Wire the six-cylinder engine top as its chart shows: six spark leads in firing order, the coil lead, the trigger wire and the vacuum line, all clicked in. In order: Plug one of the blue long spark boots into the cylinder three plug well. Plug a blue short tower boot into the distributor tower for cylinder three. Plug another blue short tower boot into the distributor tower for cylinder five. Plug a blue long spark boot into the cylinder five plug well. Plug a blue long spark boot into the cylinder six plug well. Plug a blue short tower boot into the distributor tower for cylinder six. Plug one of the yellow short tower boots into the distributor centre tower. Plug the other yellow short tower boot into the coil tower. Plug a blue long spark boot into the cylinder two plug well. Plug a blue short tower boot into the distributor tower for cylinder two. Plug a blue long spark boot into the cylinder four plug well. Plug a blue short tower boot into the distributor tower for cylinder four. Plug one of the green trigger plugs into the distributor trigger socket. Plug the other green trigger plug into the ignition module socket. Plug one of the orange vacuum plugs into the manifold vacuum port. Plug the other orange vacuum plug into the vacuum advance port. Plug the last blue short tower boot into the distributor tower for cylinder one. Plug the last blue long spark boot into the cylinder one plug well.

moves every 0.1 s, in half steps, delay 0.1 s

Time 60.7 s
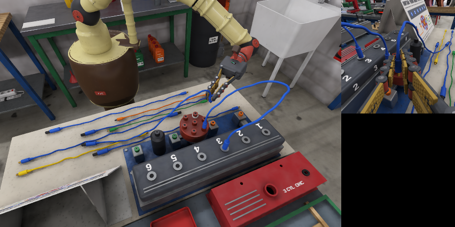C549 R537616371439522424422500562012e493544452

R472530465477490517500
R478534476485494510500
R487522489
hold
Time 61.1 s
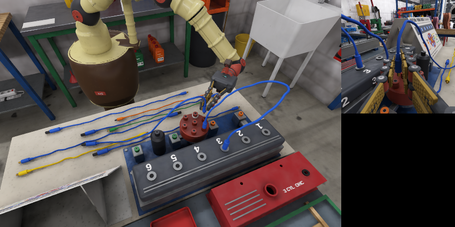C549 R531621363444501417417500556012e493552448

hold
hold
hold
R503498496
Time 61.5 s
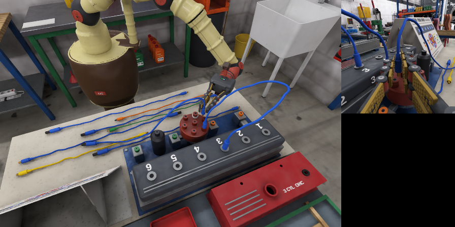C549 R531622363444500417417500556012e493553448

R507500492
R508504493
R504506498
R498506501
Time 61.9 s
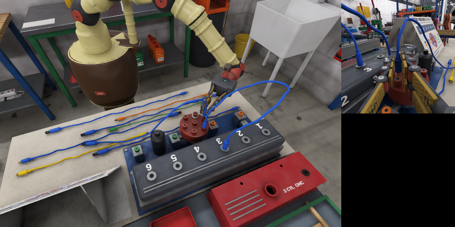C549 R532623362444501417417500556012e494555447

R496506502
R496506502
R498504501
hold
